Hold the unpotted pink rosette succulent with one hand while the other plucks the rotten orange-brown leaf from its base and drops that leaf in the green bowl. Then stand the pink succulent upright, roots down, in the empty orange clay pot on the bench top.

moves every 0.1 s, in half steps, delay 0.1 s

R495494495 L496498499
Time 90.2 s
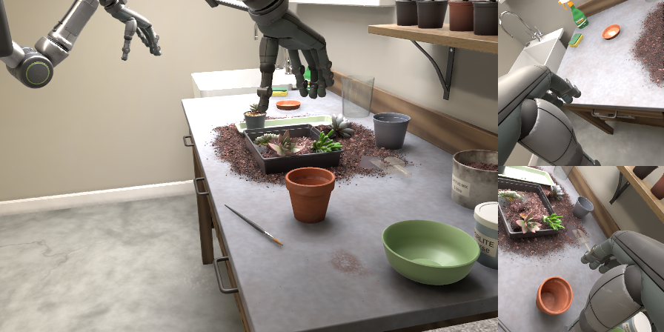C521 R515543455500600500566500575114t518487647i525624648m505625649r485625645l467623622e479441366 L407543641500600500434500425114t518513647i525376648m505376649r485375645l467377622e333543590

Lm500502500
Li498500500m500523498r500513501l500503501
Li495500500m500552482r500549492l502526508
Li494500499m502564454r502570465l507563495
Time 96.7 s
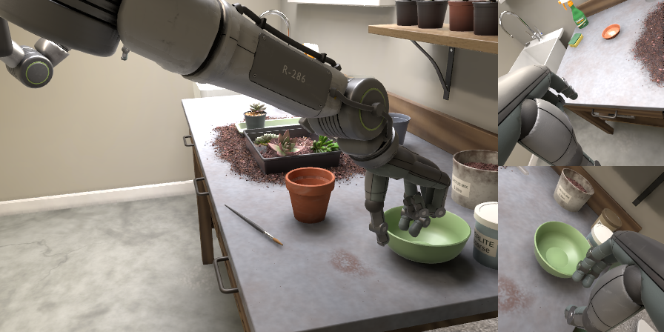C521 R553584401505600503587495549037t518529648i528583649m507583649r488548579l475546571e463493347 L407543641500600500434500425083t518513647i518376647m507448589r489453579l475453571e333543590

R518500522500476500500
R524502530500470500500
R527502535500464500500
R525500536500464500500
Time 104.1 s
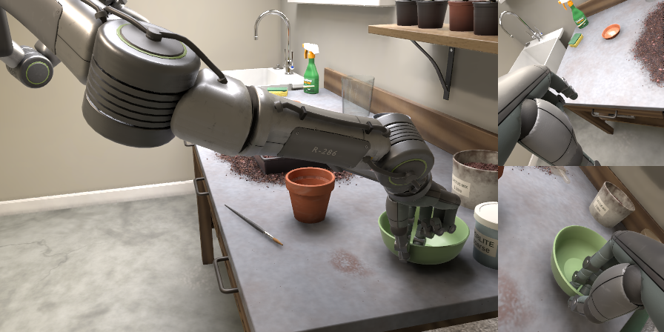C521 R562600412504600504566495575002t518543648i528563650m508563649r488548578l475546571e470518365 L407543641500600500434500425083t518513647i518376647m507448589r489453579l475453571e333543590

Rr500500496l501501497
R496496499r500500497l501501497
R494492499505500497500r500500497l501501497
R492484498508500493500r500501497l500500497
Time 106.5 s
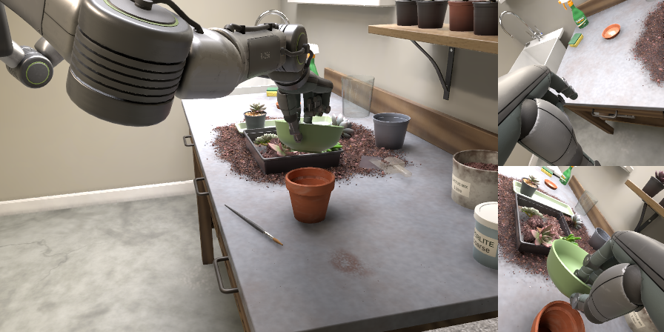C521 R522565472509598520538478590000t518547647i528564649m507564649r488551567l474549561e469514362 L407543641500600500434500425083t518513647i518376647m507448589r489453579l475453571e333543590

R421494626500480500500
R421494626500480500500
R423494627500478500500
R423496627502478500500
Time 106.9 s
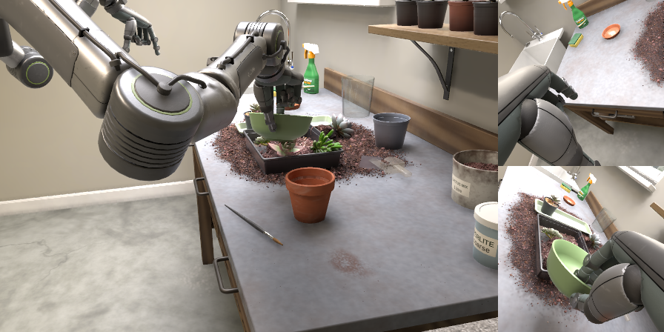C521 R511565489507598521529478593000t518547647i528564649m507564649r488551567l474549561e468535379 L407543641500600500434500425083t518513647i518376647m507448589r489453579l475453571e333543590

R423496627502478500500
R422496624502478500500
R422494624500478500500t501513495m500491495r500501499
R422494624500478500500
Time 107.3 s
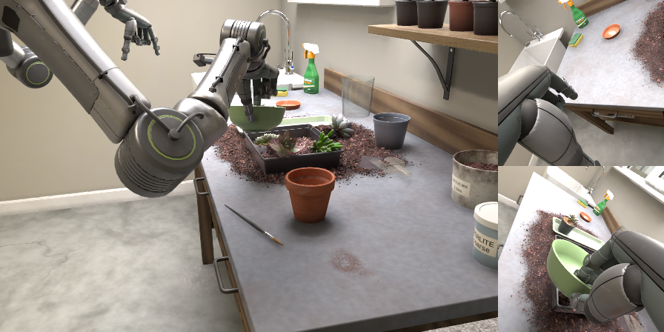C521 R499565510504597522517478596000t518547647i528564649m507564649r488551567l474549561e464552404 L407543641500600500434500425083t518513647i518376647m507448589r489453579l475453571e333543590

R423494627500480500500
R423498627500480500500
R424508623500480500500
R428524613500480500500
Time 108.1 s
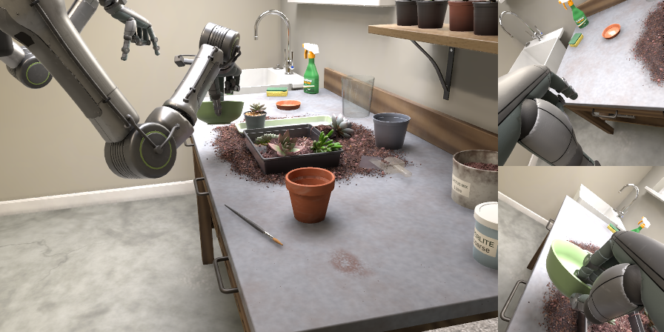C521 R476570549499598521496479598000t518547647i528564649m508563649r488552567l474549560e444566450 L406543641500600500434500425083t518513647i518376647m507448589r489453579l475453571e333544590

R493610505496498499500
R498602500496500499500
R498580500492500500500
R498558502488502499500
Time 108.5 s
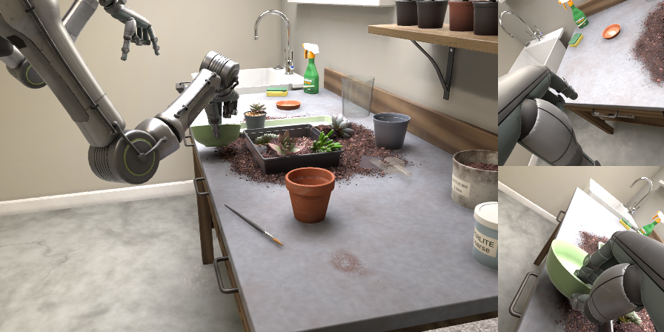C521 R474588553498598518493482598000t518547647i528564649m508563649r488552567l474549560e436569452 L406543641500600500434500425083t518513647i518376647m507448589r489453579l475453571e333544590

R500536502486502499500
R498524502486500497500
hold
hold
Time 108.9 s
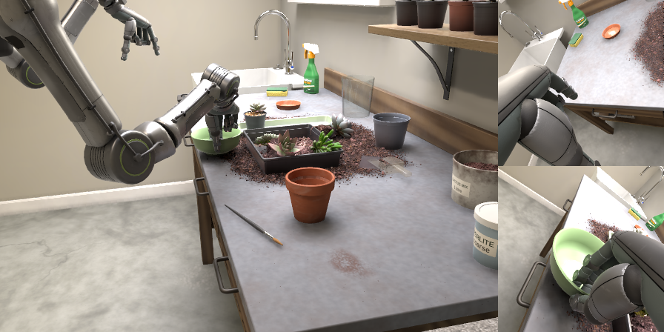C521 R474598553499599512493488599000t518546647i528563649m508563648r488552567l474549560e434569454 L406543641500600500434500425083t518513647i518376647m507448589r489453579l475453571e333543590

Rt502517494i499493497m498494497
R500500498
hold
hold
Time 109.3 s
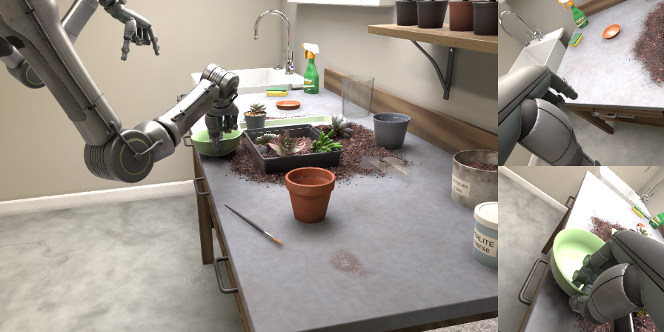C521 R473599553499600509493491599000t517545647i528562648m507562648r488552567l474549560e433569455 L406543641500600500434500425083t518513647i518376647m507448589r489453579l475453571e333543590

hold
hold
hold
hold
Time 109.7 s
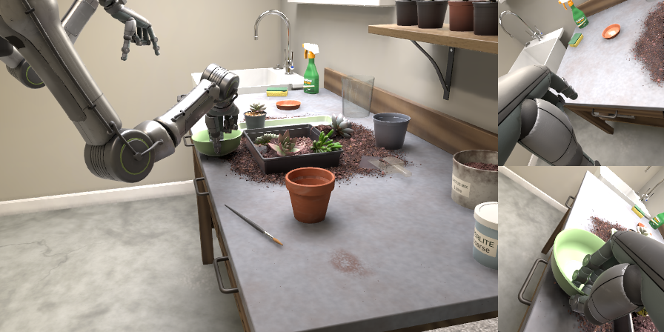C521 R474599553500600509493491599000t517545647i528562648m507562648r488552567l474549560e434569455 L406543641500600500434500425083t518513647i518376647m507448589r489453579l475453571e333543590

hold
R498498498
hold
hold
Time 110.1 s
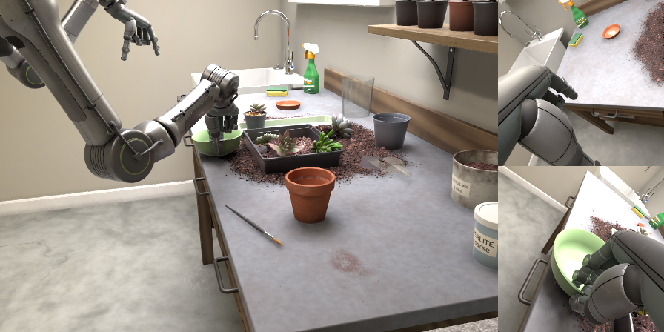C521 R474599553500600509493491599000t517545647i528562648m507562648r488552567l474549560e434569455 L406543641500600500434500425083t518513647i518376647m507448589r489453579l475453571e333543590

hold
R498496498t502515495i498493498m500495498 Lt500499500i500504501
R498494498t501507498i499497499m500498499 Lt500496501i500510502
R499494496t500499500i500500499m499500500 Lt500493501i500513502
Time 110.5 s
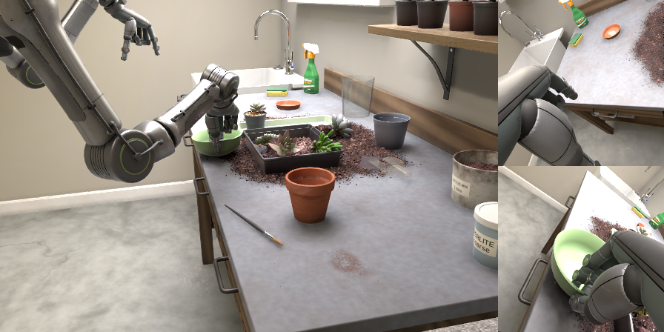C521 R473599553500600509493491599000t517545647i528562648m507562648r488552567l474549560e434569455 L406543641500600500434500425083t518513647i518376647m507448589r489453579l475453571e333543590

R501492496i500501500m500501500 Lt500491501i500513501
R501492496t500499500i500501500 Lt500490500i500511500
Ri500501500m500501500 Lt500489500i500510500
R498492498t500499500i500502500m500502500 Lt500489500i500510500
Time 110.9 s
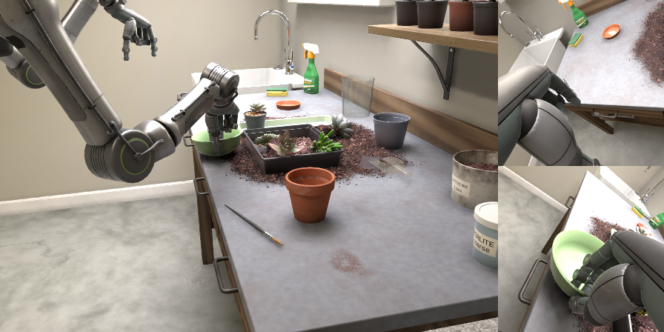C521 R474598553500600509493491599003t517543648i528564648m506563648r488552567l474549560e434569455 L406543641500600500434500425066t518504648i518392650m507448589r489453579l475453571e333543590

R499490496t501494500i500507500m500508500r500499502l500499502 Lt500489500i500511500
R499484494t501490500i500511500m500512500r500500504l501497503 Lt500489500i500511500
R500476492t501488500i500514501m501514501r500499505l501498506 Lt500490500i500511500
R499458487t500488500i500513501m501513501r500496505l501499504 Lt500490500i500511500
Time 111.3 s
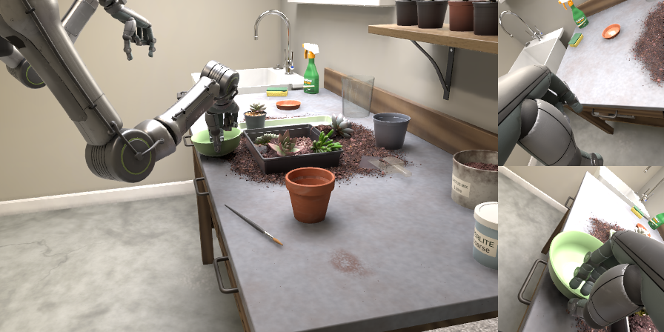C521 R474597552500600509493491599016t518537648i528570648m507571648r488551569l474548562e434569455 L406543641500600500434500425043t518489648i518407649m507448589r489453579l475453571e333543590

R499436484t500489501i500512501m501512501r500497505 Lt500490500i500511500
R504410482500502502500t500489500i500512500m500511500r500499505l500500502 Lt500490500i500511500
R514396483501508506500t500489500i500512500m500511500r500501504 L501498496t500490500i500506500
R536414475503518513500t500488500i500511500m500511500r500500503l500500502 L508498492496500499500t500489500i500506500
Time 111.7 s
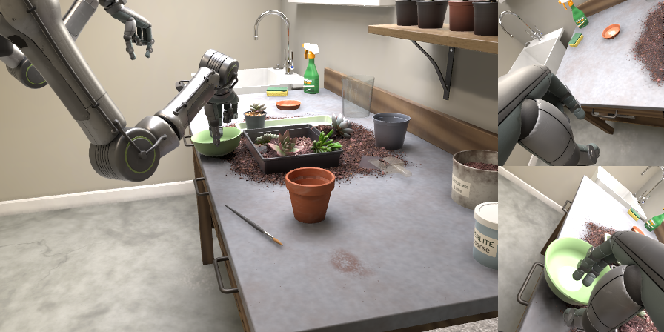C521 R474588550500600509493491599046t518523648i528587649m508587649r488548575l474547567e437568454 L406543641500600500434500425024t518476648i518420650m507448588r489453579l475453571e333543590

R557444463506526520500t500488500i500511500m500511500l501500502 L520498484490502498500t500489500i500505500
R574474453509534526500t500489500i500511500m500511500l501500502 L539498472481504494500t500497499i501507498
R580488450510538529500t500489500i500511500m500511500r500500501l501500502 L556498459473506492500t501487496i502517495m500500497r500499497l500500497
R583494448510538529500t500489500i500511500m500511500 L573500446463510490500t500498500i500499500m500499500r499500500l500500499
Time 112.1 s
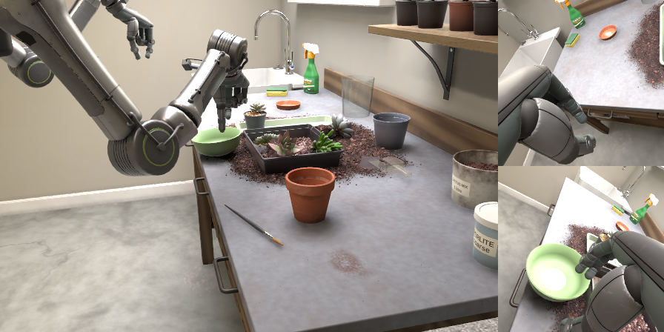C521 R481577546492599512506488599075t518509648i528602649m508601649r488548578l475547569e449564448 L409543639501600495434497425008t518464648i519428649m507448588r489453579l475453571e335543590

R583494448511540527500t500489500i500510500m500511500l500500501 L583500440457510489500i499495502m500500501l500500501
R583494448511540527500t500492500i500508500m500508500 L588500435456512486500t499503501i499495501r500500501l500500501
R580496450511540527500t500497500 L592500434454510486500t499500501i499497501l500500501
R579496450511538527500m500502500 L593502432454510486500t500499500
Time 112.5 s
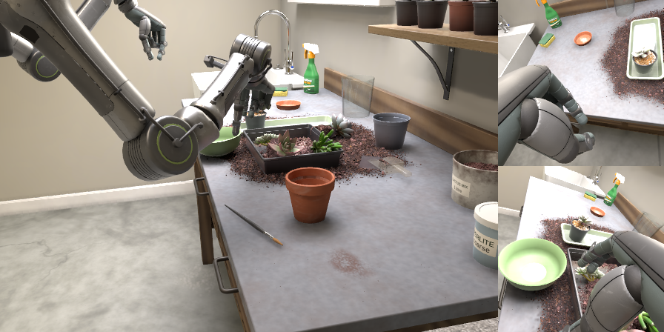C521 R494576538480596521530486594102t517495648i528615650m508615649r488548579l475547571e459560434 L422543630506596474429485431005t518462648i519430649m507448589r488452579l475453571e342538590

R579496448511538527500 L594502433452510485500
R580494450511540527500 L593504432452510485500i500499500
R580496450511540527500 L593504432452510485500
R579496450511540527500 L593504432452510485500
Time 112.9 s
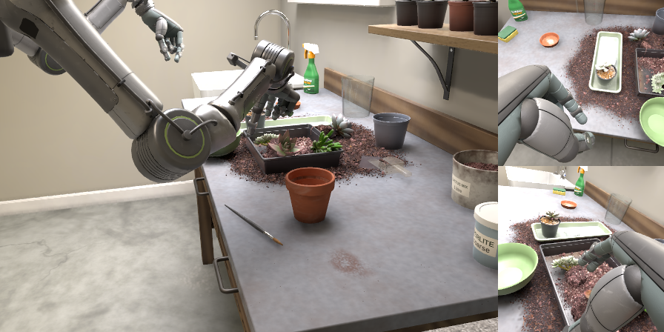C521 R507576530471590531551487585104t517495648i528617650m508617649r488548579l474547571e465555423 L438544618510585449424473441005t518461648i518428650m507448589r488452578l474453571e351534589

R577496449511540527500 L594504433454510486500
R577496449509540526500 L594504434454510486500
R574498453509538526500 L592506434454510486500
R559508464507532524500 L583506438458508487500
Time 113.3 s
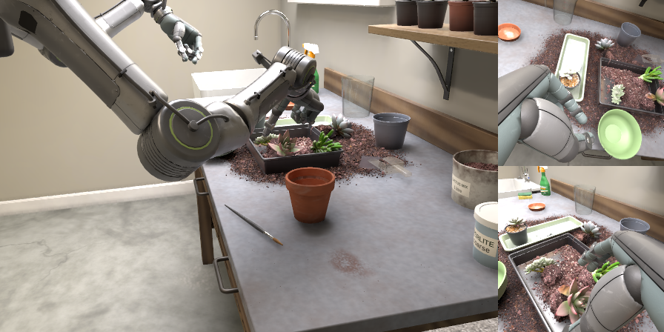C521 R518575524466584542568492572104t517495648i528617650m508617649r488548579l474547571e470549414 L452544607511571430419466452005t518461648i519428649m507448589r488452578l474453571e360528587

R541518480506526518500 L574504444464506488500
R517524498504518511500 L554502459472504490500
R500524510 L537502471481502494500
R492516510 L518500483489500495500
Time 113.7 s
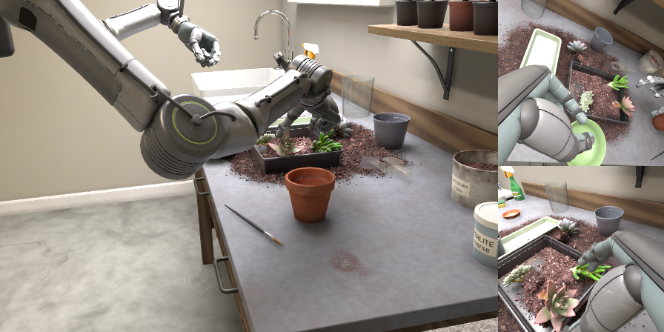C521 R528577519463577552581499559104t517495648i528617650m508617649r488548579l474547571e471547411 L466544597511552415414461466005t518461648i519428649m507448589r488452578l474453571e369521585

hold
hold
hold
hold
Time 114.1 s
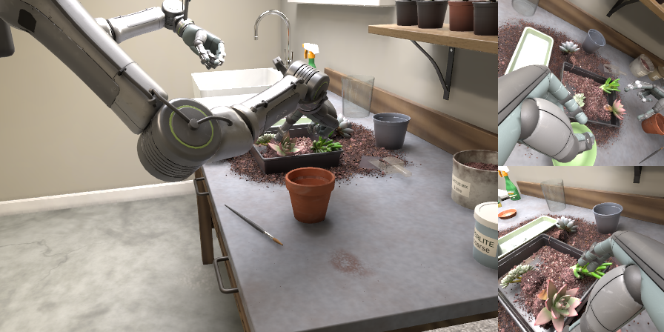C521 R528580520464577553582500557104t517495648i528617650m508617649r488548579l474547571e470549412 L470544594511545412413461469005t518461648i519428649m507448589r488452578l474453571e371519585

hold
hold
hold
L492496498
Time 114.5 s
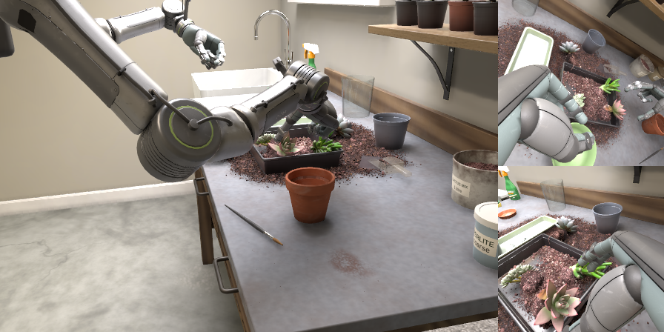C521 R528580520464577553582500557104t517495648i528617650m508617649r488548579l474547571e470549412 L470544594512545412413461469005t518461648i519428649m507448589r488452578l474453571e370519585

L490496498500502500500
hold
hold
hold
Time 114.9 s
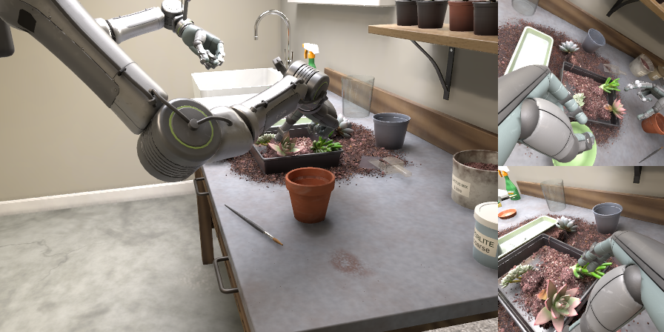C521 R528580520464577553582500557104t517495648i528617650m508617649r488548579l474547571e470549412 L470544594511545412413461469005t518461648i519428649m507448589r488452578l474453571e370519585

hold
hold
hold
hold
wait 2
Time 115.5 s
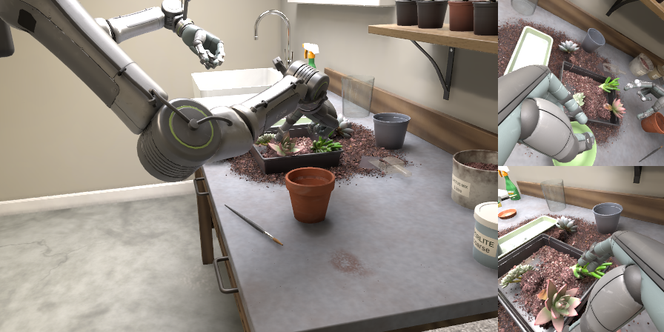C521 R528580520464577553582500557104t517495648i528617650m508617649r488548579l474547571e470549412 L470544594511545412413461469005t518461648i519428649m507448589r488452578l474453571e370519585

hold
hold
hold
hold
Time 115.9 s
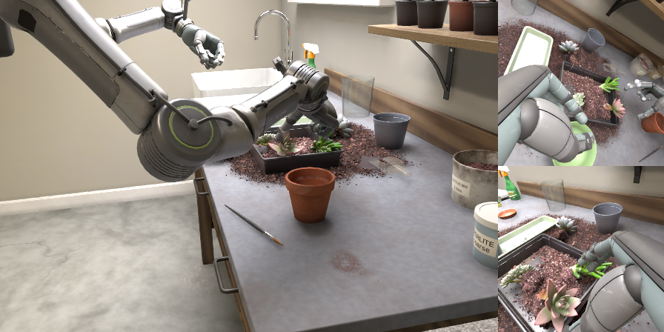C521 R528580520464577553582500557104t517495648i528617650m508617649r488548579l474547571e470549412 L470544594511545412413461469005t518461648i519428649m507448589r488452578l474453571e370519585

hold
hold
R492504507
R487512514
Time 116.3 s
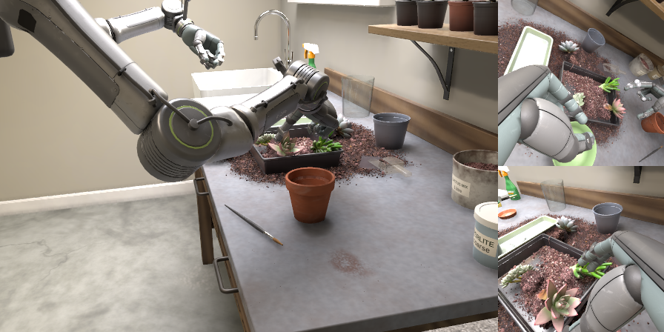C521 R528580520464577553582500557104t517495648i528617650m508617649r488548579l474547571e470549412 L470544594511545412413461469005t518461648i519428649m507448589r488452578l474453571e370519585

R479522522
R476530527
R475534529
R478534528500500498500
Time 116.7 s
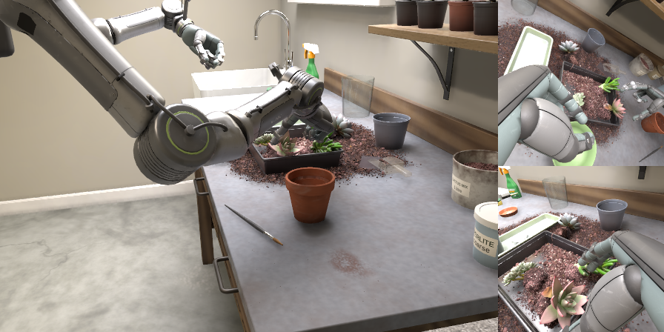C521 R525584524464577553582500557104t517495648i528617650m508617649r488548579l474547571e468552415 L470544594511545412413461469005t518461648i519428649m507448589r488452578l474453571e370519585

R480530524
R483526521
R484520517
R487516514
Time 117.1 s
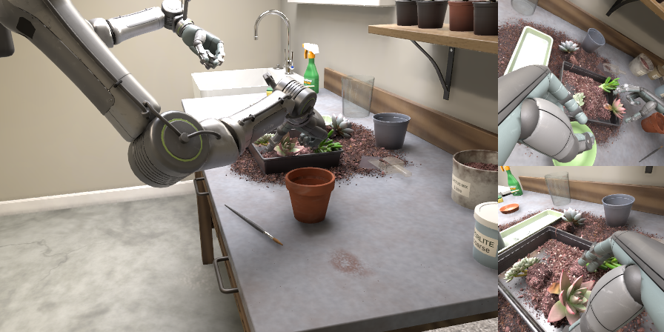C521 R523589528464577553582499557104t517495648i528617650m508617649r488548579l474547571e464555419 L470544594511545412413461469005t518461648i519428649m507448589r488452578l474453571e370519585

R490510508
hold
hold
hold
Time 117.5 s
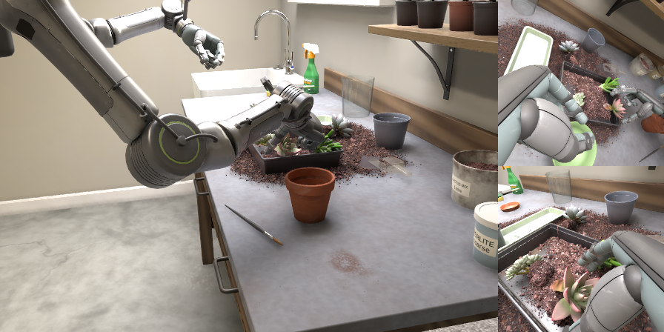C521 R522591529464577553582499557104t517495648i528617650m508617649r488548579l474547571e463556421 L470544594511545412413461469005t518461648i519428649m507448589r488452578l474453571e370519585

hold
hold
hold
hold
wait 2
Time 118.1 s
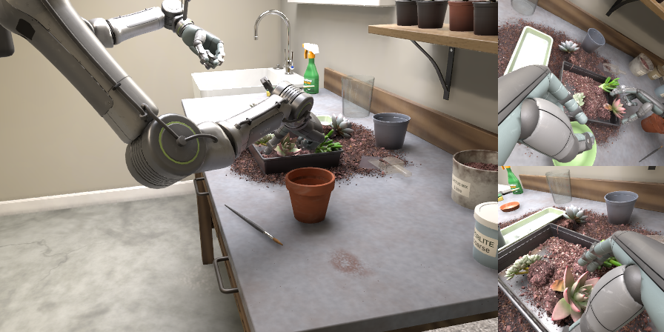C521 R522591529464577553582499557104t517495648i528617650m508617649r488548579l474547571e463556421 L470544594511545412413461469005t518461648i519428649m507448589r488452578l474453571e370519585

hold
hold
Rt500503500i500498500m500496500
Rt500505500i500496500m500495500
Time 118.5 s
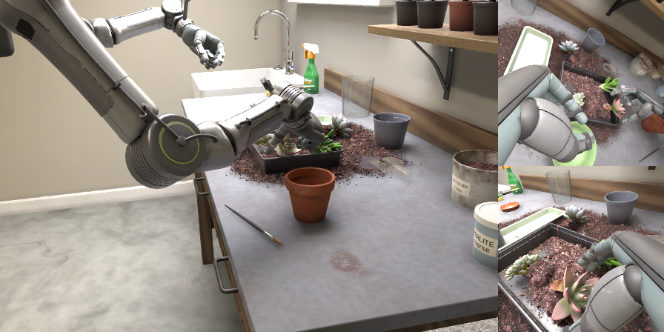C521 R522591529464577553582499557104t517495648i528617650m508617649r488548579l474547571e463556421 L470544594511545412413461469005t518461648i519428649m507448589r488452578l474453571e370519585

Rm500495500
Rt500504500i500497500m500495500
Rt500504500i500497500m500495500
Rt500504500i500497500m500495500
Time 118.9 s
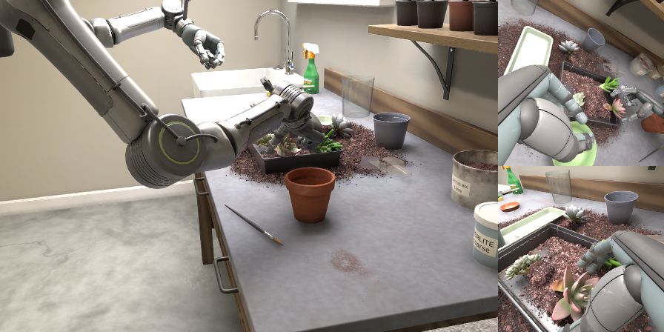C521 R522591529464577553582499557092t518501648i528612650m508610649r488548579l474547571e463556421 L470544594511545412413461469005t518461648i519428649m507448589r488452578l474453571e370519585

Rt500504500i500497500m500495500
Rt500504500i500497500m500495500
Rt500504500i500497500m500495500
Rt500504500i500497500m500495500
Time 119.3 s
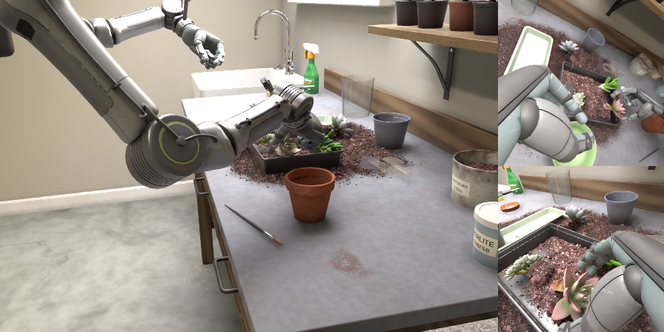C521 R522591529464577553582499557082t518506648i528608650m508603649r488548579l474547571e463556421 L470544594511545412413461469005t518461648i519428649m507448589r488452578l474453571e370519585

Rt500504500i500497500m500495500
Rt500504500i500497500m500495500
Rt500504500i500497500m500495500
Rt500504500i500496500m500495500
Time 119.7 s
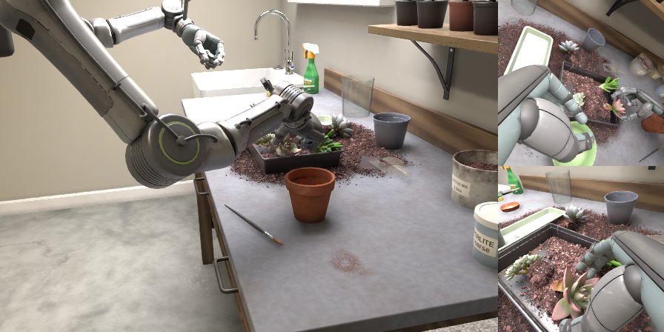C521 R522591529464577553582499557073t518510648i528605650m508597649r488548579l474547571e463556421 L470544594511545412413461469005t518461648i519428649m507448589r488452578l474453571e370519585

Rt500504500m500495500
Rt500504500i500496500m500495500
Rt500504500i500496500m500495500
Rt500504500i500496500m500495500
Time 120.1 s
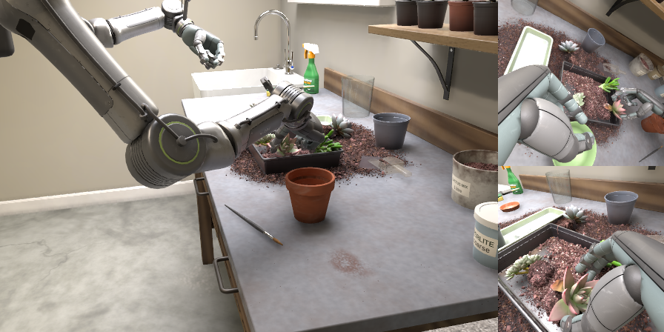C521 R522591529464577553582499557063t518515648i528600650m508592649r488548579l474547571e463556421 L470544594511545412413461469005t518461648i519428649m507448589r488452578l474453571e370519585

Rt500504500i500496500m500501500
Rt500504500i500495500
Rt500499500i500495500
Ri500495500
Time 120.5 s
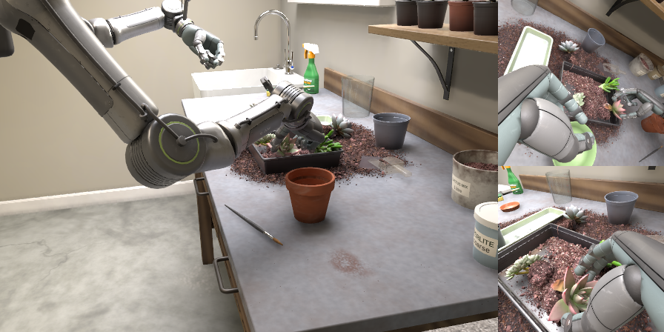C521 R522591529464577553582499557058t518518648i528595650m508591649r488548579l474547571e463556421 L470544594511545412413461469005t518461648i519428649m507448589r488452578l474453571e370519585

Ri500495500
Ri500494500
Ri500494500
Ri500494500
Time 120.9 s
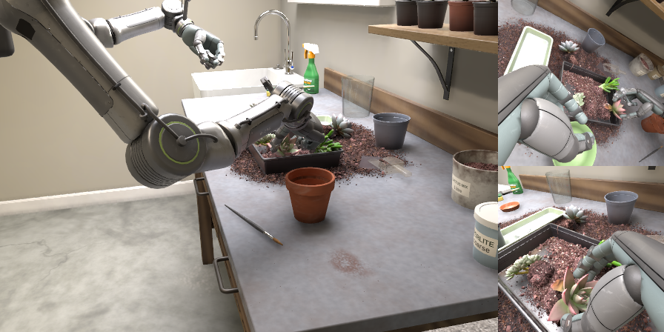C521 R522591529464577553582499557056t519516648i528588650m508592649r488548579l474547571e463556421 L470544594511545412413461469005t518461648i519428649m507448589r488452578l474453571e370519585

Ri500494500
Ri500494500
Ri500493500
Rt500505499i500498499m500498499r500500499
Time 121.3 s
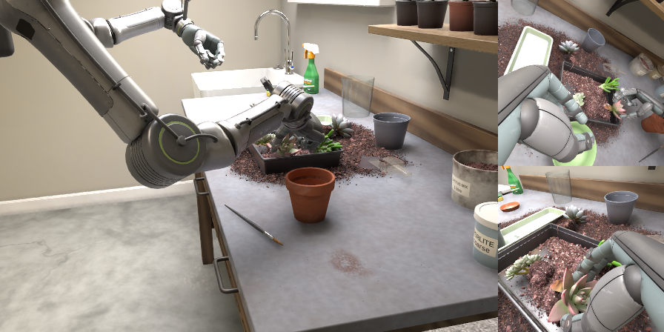C521 R522591529464577553582499557053t518516648i528581650m508592649r488548579l474547571e463556421 L470544594511545412413461469005t518461648i519428649m507448589r488452578l474453571e370519585

Rt500509499i500497498m500496499r500500497l500500498
Rt500513499i499496498m500494499r500500496l501500497
Ri499495499
Ri499494499m500494499r500500497l501501497
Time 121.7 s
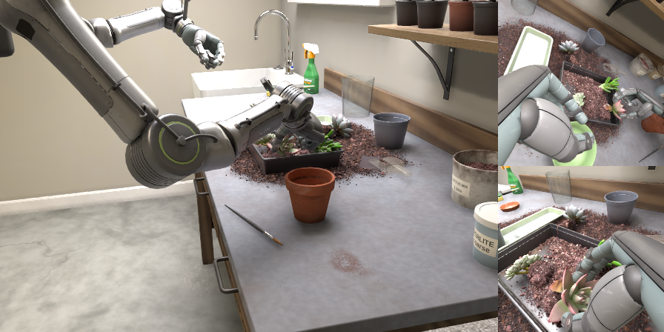C521 R522591529464577553582499557049t519519648i528580649m508591649r488548576l474547569e463557421 L470544594511545412413461469005t518461648i519428649m507448589r488452578l474453571e370519585

R496490501t500510499i499493499m500493499r500500497l501501497
R496480499r500500497
R498460500r500501497l500501497
R498440500r500501497
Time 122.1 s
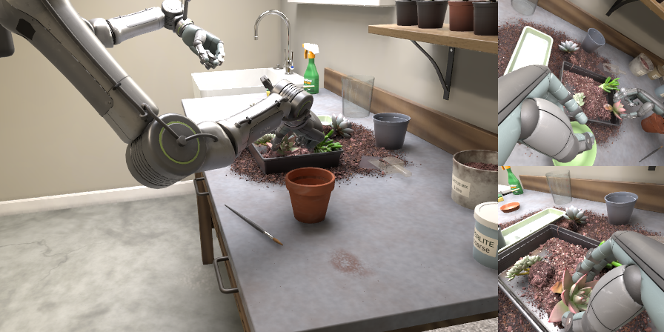C521 R521590529464577553582499557047t518519648i528579649m508589649r489548572l475548565e463556421 L470544594511545412413461469005t518461648i519428649m507448589r488452578l474453571e370519585

R493416503500498498500
R484394507501494496500r499501497l500501497
R463394519502488490500 L495502495
R437416535502478482500 L497510487
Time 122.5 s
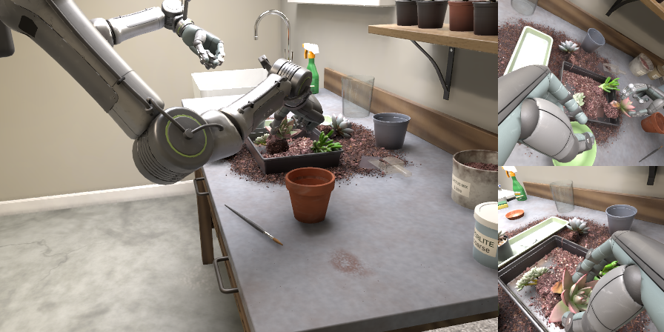C521 R521577530465577553582498558047t518519648i527579649m508589649r488549569l474549562e466554419 L470544594511545412413461470005t518461648i519428649m507448589r488452578l474453571e370519585

R412446548504470474500r500502498 L499522475
R399468558504466470500 L502534464
R395480559505464468500 L502544455
R393486559505464468500 L503550449
